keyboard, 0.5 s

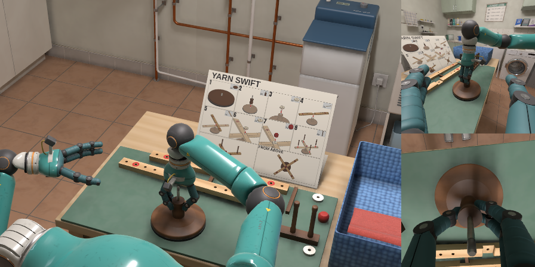R -36 1148 1305, -1 100 0, -93 -1 38, 19, tips 0 -18 145, 12 18 147, -12 18 146. L -257 994 1287, 99 7 10, 10 0 -100, 126, tips 0 75 145, 12 -74 147, -12 -74 147. Base. Camera 1225, 1 57 82, 100 -2 0

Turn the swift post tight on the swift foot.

R> e1 z9 thumb 0 -18 6 index 0 17 4 middle 0 15 4
